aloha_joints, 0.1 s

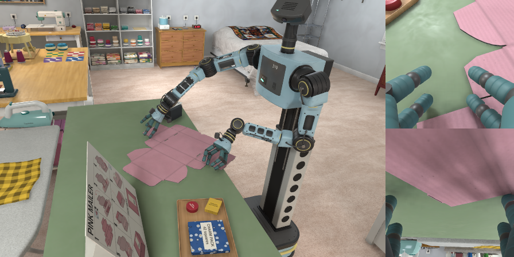R joints 66 38 -93 65 42 -37 -34, 676 -280 887, 64 -5 -77, 3 100 -4, 112, tips 18 -66 131, 19 65 132, -19 66 131, -19 -66 131. L joints -12 0 -35 108 128 72 -34, 445 124 891, 71 34 -62, 36 -93 -10, 39, tips 19 28 131, 19 -28 131, -19 -28 131, -19 28 131. Torso joints 798. Base. Camera 874 1073 1655, -29 -82 -49, -95 31 4
[-0.215, 0.000, -0.610, 1.888, 2.229, 1.249, -0.591, 0.35, 0.019, 0.028, 0.131, 0.019, -0.028, 0.131, -0.019, -0.028, 0.131, -0.019, 0.028, 0.131, 1.144, 0.659, -1.632, 1.131, 0.731, -0.638, -0.599, 1.00, 0.018, -0.066, 0.131, 0.019, 0.065, 0.132, -0.019, 0.066, 0.131, -0.019, -0.066, 0.131, 0.798, 0.000, 0.000, 0.000]

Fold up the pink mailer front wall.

[-0.290, -0.016, -0.689, 1.911, 2.143, 1.286, -0.550, 0.36, 0.019, 0.028, 0.131, 0.019, -0.028, 0.131, -0.019, -0.028, 0.131, -0.019, 0.032, 0.131, 1.145, 0.611, -1.629, 1.089, 0.728, -0.647, -0.596, 1.00, 0.018, -0.066, 0.131, 0.019, 0.067, 0.131, -0.019, 0.066, 0.131, -0.019, -0.066, 0.131, 0.798, 0.000, 0.000, 0.000]
